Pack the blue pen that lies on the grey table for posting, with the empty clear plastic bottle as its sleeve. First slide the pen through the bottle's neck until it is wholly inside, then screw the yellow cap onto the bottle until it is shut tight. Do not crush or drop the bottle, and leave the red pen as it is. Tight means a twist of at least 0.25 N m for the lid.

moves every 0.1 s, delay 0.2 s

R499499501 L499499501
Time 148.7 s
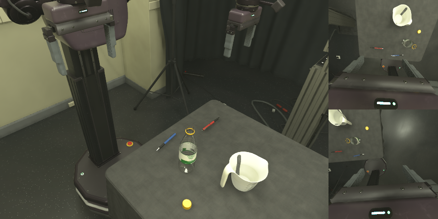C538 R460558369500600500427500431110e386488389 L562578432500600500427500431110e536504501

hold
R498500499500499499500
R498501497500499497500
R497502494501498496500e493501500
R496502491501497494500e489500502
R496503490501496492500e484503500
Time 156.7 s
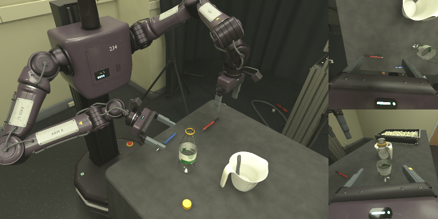C538 R507647401589534470468500405110e377641380 L562633432500600500427500431110e536559501

hold
R500501501500500500494 L499500500500500500484
R506505499
R514511495 L499500501500500500467
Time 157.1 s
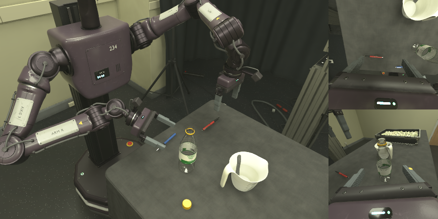C538 R507647401589534470468500405110e377641380 L562633432500600500427500431110e536559501

R523516492
R530520490 L499500501500500500469
R532519489
R531515490500499500463 L499499501500500500481
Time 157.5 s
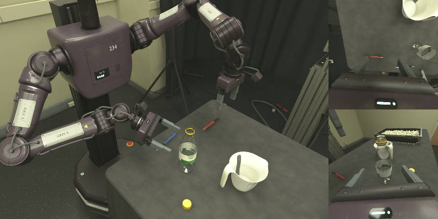C538 R513651398589534470468500405104e382644381 L562633432500600500427500431077e536559501

R526510492e522503502 L499499501
R519507494500500500500e518501501
R510504497
R502501499
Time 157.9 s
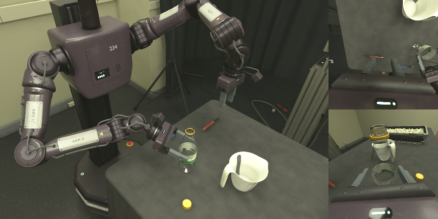C538 R527659394589534470468500405076e392647383 L562633432500600500427500431044e536559501

hold
hold
hold
hold
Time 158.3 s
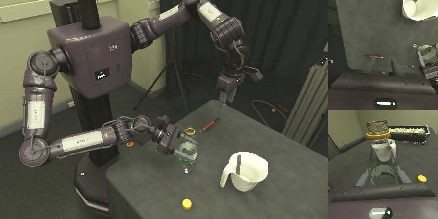C538 R530660393589534470468500405067e395647383 L562633432500600500427500431044e536559501

hold
L498499501
hold
hold
R499499501500500500496
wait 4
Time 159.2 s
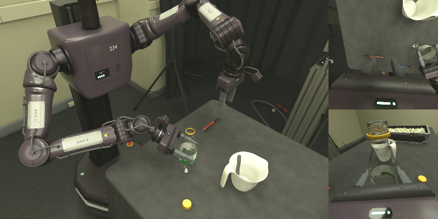C538 R530660393589534470468500405067e395647383 L562633432500600500427500431044e536559501

R499499500500500500496
hold
R499499500500500500496
R499499500500500500505 L498500501
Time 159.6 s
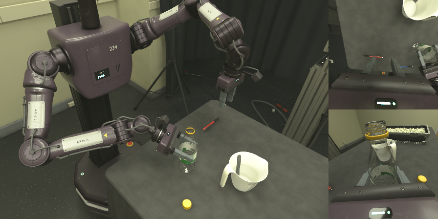C538 R530660393589534470468500405063e395647383 L562633432500600500427500431044e536559501

R499495500498500501500 L493503502500503500500e499499501
R499491501496499502500 L486508502500506500500e497495504
R499490501491498504500 L479512503500512499500e497493506
R499492500485496507500 L473516505500519500500e500497508
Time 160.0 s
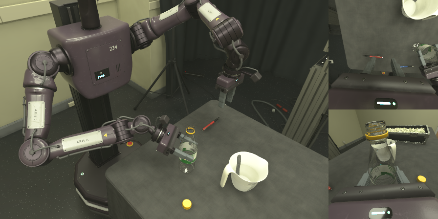C538 R530659393589535470468499405062e395647383 L561634432500600500426500433044e536558502

R498495500481495510500 L468520505500524500500e502502508
R498496500480495511500 L465523506500527500500e503504506
R499495499480495511500 L463523506500529500500e503504504
R499494499480494511500 L462523506500530501500e503503501
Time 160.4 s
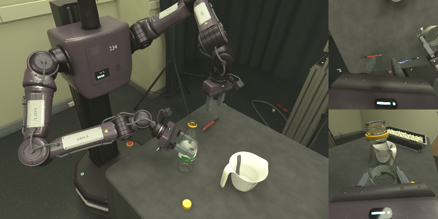C538 R530656393587537467475476406062e397643380 L550641434500600500411501455044e535557506

R498494499480494511500 L462524505500530501500e502503497
R498495500480495510500 L462524505500529500500e502504494
R499498500480495510500 L463525506500529500500e504508492
R499502499480495511500 L464525506499529500500e506514490
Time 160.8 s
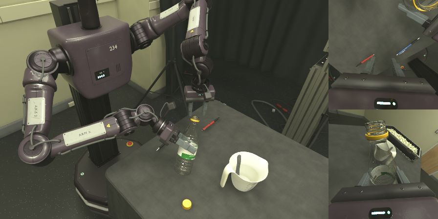C538 R530654392583541462490445417062e401637376 L534652436500600500400500499044e536558507

R499504499480495511500 L468526505500528500500
R499504500480495511500 L472527504500526501500
R498504500482495510500 L481525503500521501500
R498503500484496508500 L490522502500517500500
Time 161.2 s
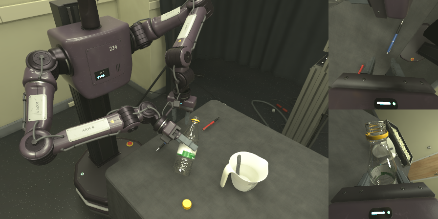C538 R529654392579542456507422438062e406629373 L518664438501600500410500543044e538562503

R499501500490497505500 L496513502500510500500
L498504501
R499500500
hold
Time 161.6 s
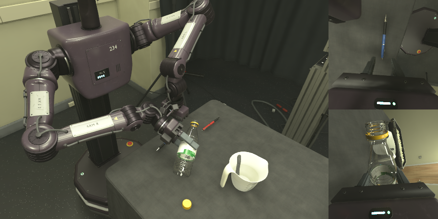C538 R529656391577540451520411459062e410623372 L513673439500600501424500565044e539566498

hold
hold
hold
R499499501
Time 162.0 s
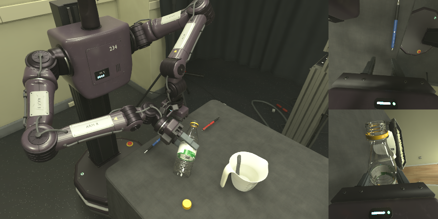C538 R529656391577541451521411459062e410623372 L513673439500600501424500565044e539566498

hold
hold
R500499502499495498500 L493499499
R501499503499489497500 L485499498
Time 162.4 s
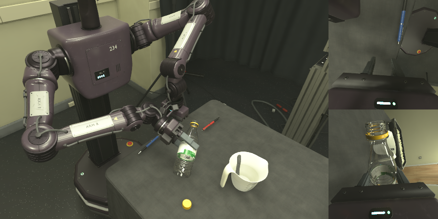C538 R529656391577541451521411459062e410623372 L513673439500600501424500564044e539566498

R501498503500486496500 L477500496
R500498504500484495500 L473500495500499500500
R500498504499485495500 L472499495500498500500e492499481
R500498503499488497500 L472499495500498500500e491498481
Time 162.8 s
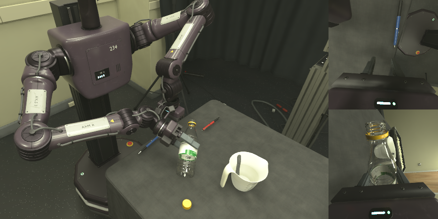C538 R530656392585537462523410462062e406619369 L507673438500600501424500564044e538566494

R500499502500493498500 L476500496
L481500497499499500500
L490499499
R499499501 L497499501
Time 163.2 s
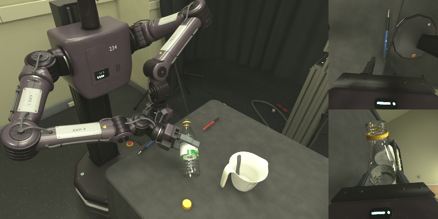C538 R530655393592532477524409467062e401616367 L495673436500600501422500563044e534566486

hold
hold
L500507499500501500491
L501514498
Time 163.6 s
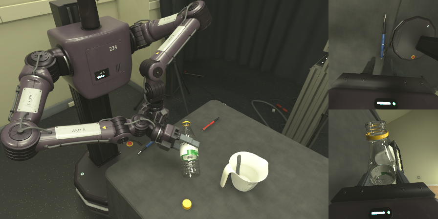C538 R530655393592532478524409467062e400616367 L493673435500600500422500562044e533566485

L501517499500501500500
L500518500500501500487
L500515500
Re503497500 L500511501
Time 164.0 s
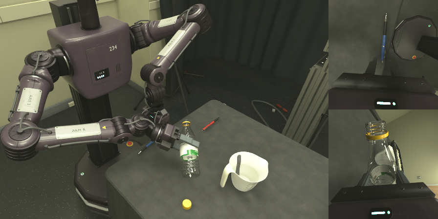C538 R530655393592532478524409467062e400616367 L493679435500600500422500563035e534569483

L500506501
hold
hold
L499499501500500500479
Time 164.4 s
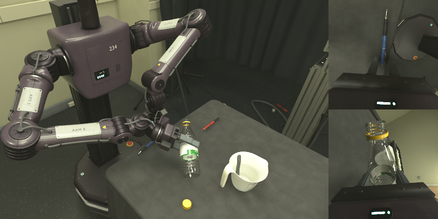C538 R530655393592532478524409467062e401615367 L493684435500600500423500563028e534572480

hold
hold
hold
hold
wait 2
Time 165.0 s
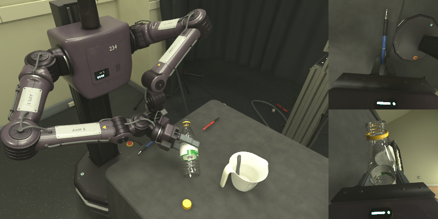C538 R530655393592532478524409467062e401615367 L493684435500600500423500563012e534572480

L500499501500500500496
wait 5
L499489501
L501478502500499500500e498485509
L506469506503493499500
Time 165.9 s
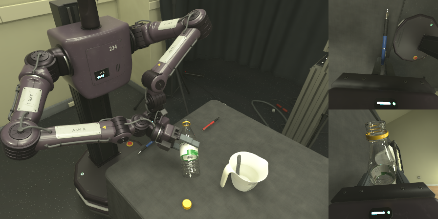C538 R530655393592532478524409467062e401615367 L493683435500600501423500563011e534572480

L512463511506487498500
L519460516508484497500
L525458520510482497500
L527457523510480497500e495478522
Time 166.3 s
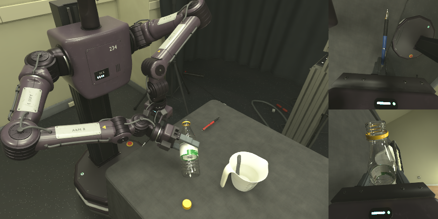C538 R530655393592532478524409467062e401615367 L497669438502600506415498552011e533565486

L528458524510480497500e486469521
L529459524510481496500e478465518
L528460522510481496500e475467513
L525463517509483497500e475473507
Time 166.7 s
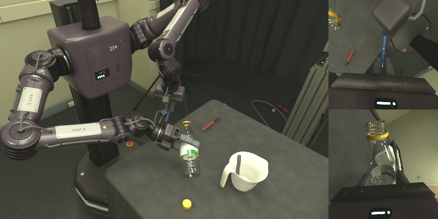C538 R530655393592532478524409467062e401615367 L510650447502598521403497525011e531554497

L522468512507486498500e475478500
L515478503505491498500e477484491
L509488494503495498500e484491485
L504495494
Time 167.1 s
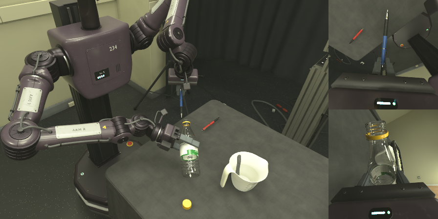C538 R530655393592532478524409467062e401615367 L520635454499595533400499501011e520541503

hold
hold
hold
hold
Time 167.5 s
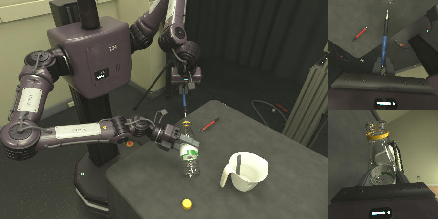C538 R530655393592532478524409467062e401615367 L522633452500594535400500498011e516539499

hold
L500501496
L501502491
L500504487
L500506484
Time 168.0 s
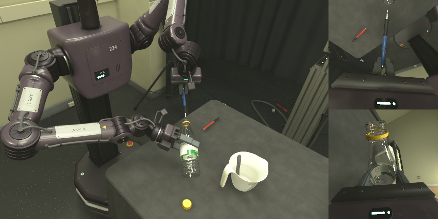C538 R530655393592532478524409467062e401615367 L522633451500594534400500498011e516539499

L500507479
L500509475
L500510472
L500510471
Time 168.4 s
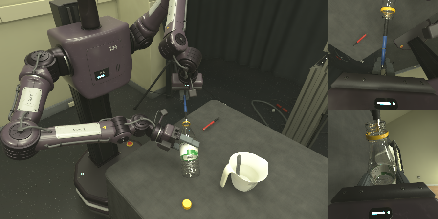C538 R530655393592532477524409467062e401615367 L523636443500594535400500498011e515541491

L500510473
L500509477
L500507482
L500504487499500500519
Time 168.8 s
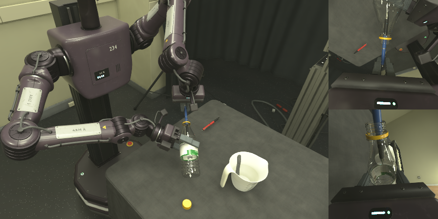C538 R530655393592532478524409467062e401615367 L523641430500594535400500498011e512547478

L500502494
R500499501
L500500501500500500500
L499499501
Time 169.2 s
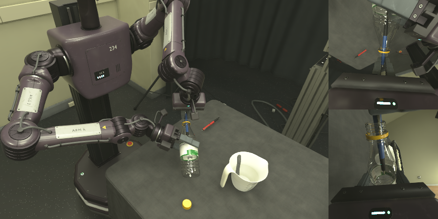C538 R530655393592532478524409467062e401615367 L523643424500594534400500498011e510550472

hold
hold
hold
hold
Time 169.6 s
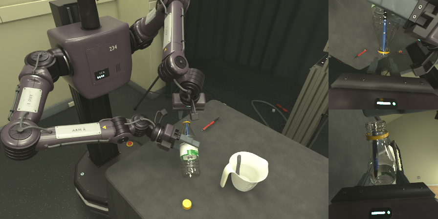C538 R530655393592532478524409467062e401615367 L523643424499594534400500498030e509550472

L500500502
L501499503
hold
hold
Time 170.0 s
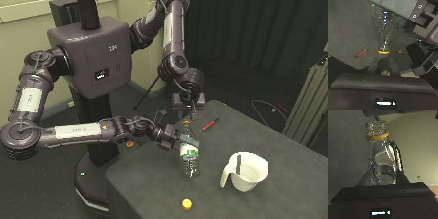C538 R530655393592532478524409467062e401615367 L523643424500594534400500498030e510550472

hold
L500493508500500500526e497494504
R499499501501500500500 L499485512499500500500
R493499502507503498500 L498475507496500500500
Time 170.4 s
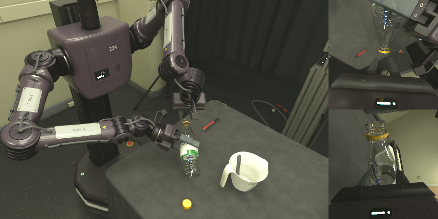C538 R530655393592532478524409467062e401615367 L523643424500594534400500498030e510550472

R486499502513506496500 L498468496493500500500
R482498501517508495500 L498466480491500500500
R481498500519509495500 L498468465490500500500
R481499500520508495500 L498473456490501500500
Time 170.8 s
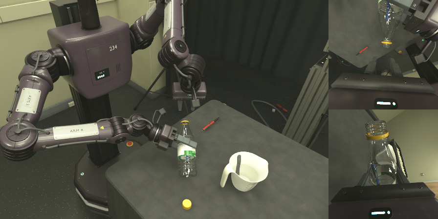C538 R527655394592532477520412456062e398617367 L523633426500596529400500498045e509543479

R482498501520508494500 L499481453490501500500
R481498501520509494500e484505502 L499495452490500500500
R481498501520509495500e484503502 L499509452489500500500
R482499502520508495500e483502502 L499524457489501500500
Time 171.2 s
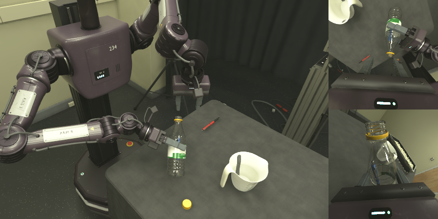C538 R519655393591532475505429430062e389621368 L522621407500599514400500499056e502544474

R482499503520508495500 L499535464489501500500
R481498502519509495500 L500541469488500499500
R481498502519509494500 L500543471488500499500e521525494
R481499502520509494500 L499544472488500500500e517526493
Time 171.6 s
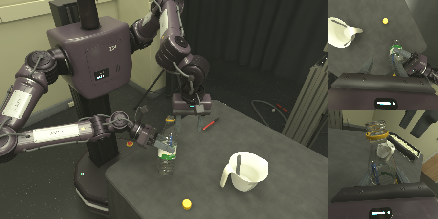C538 R510654394591533473490454412062e381622369 L521630387499600499400499500056e506554466

R481498501520508495500 L499544473488500500500
R483499501518507495500 L499544473489500500500
R486499502515507496500 L499543474489501500500
R492499502509504497500 L499540476489501500500
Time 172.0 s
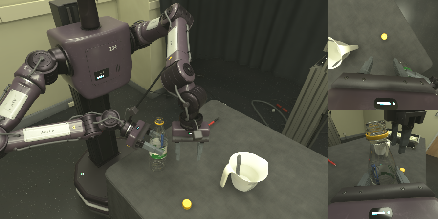C538 R502654394590534471474485405062e373622371 L521650374500598482400500500056e513565463

L500535480490500500500
R499500502500500500500 L500529485492500500500
L499522490494500500500
L499511496
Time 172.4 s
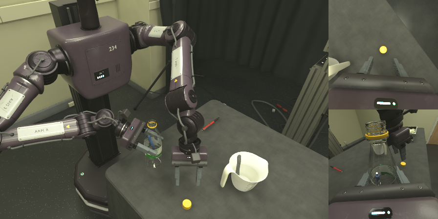C538 R498654394589534470468500405062e369622373 L521667363500595468400500501056e517578459

hold
hold
hold
hold
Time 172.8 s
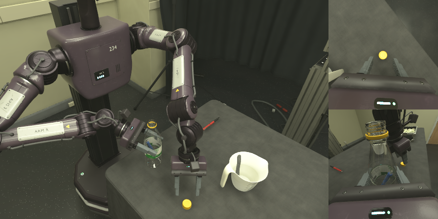C538 R498654394589534470468500405062e369622373 L521673359499593463400500501056e517583458

L500500501
R501499502
hold
L500499502
hold
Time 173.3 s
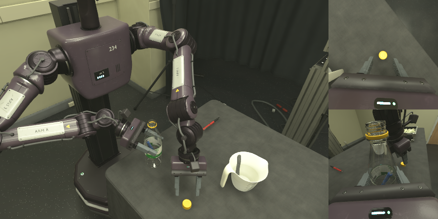C538 R498654394589534470468500405062e369622373 L521673359499593463400500501056e517583458

hold
L500505498500500500496
L500512495
L499516494
L500515494e494520492
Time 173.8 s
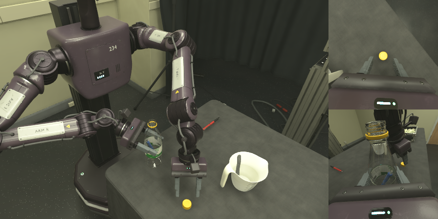C538 R498653394589534470468500405062e369622372 L521675358499593463400500501056e517584457

L500513496e495520493
L500510498499500500494e495516495
L500505499e495510497
Le496505498
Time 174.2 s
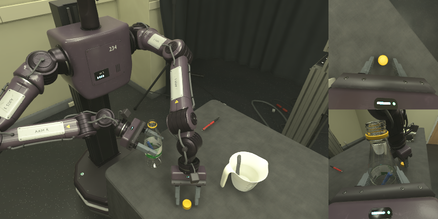C538 R498654394589534470468500405062e369622373 L521682355499593463400500502046e514592454

L499499502
L500498502500500500476
hold
hold
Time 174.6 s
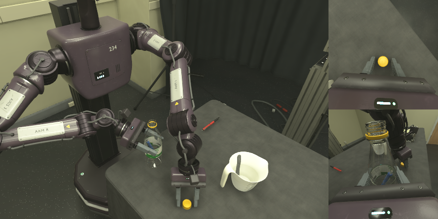C538 R498653394589534470468500405062e369622372 L521683355499593463400500502039e514593454

hold
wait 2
L500491505
L500481509500499500500
L502471512
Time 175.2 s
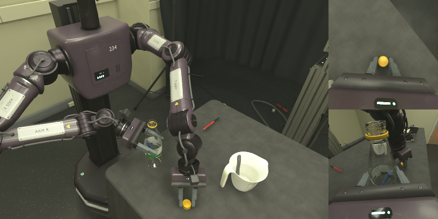C538 R498654394589534470468500405062e369622372 L521682355499593463400500502030e513593454

L504466513500499500500
L507459512500498500500
R502500501 L509455512
R510499501500498500500 L510453513500499500500e504473512
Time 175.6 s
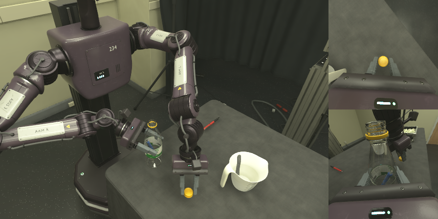C538 R498654394589534470468500405062e369622372 L522669360500593462400500500030e519585459

R521498502500496500500 L511452512500498500500e501474511
R532497502500494501500 L513452512e499477510
R540497502500492500500 L512453512501499500500e497479509
R545498502500490500500 L510453513500498500500e496478510
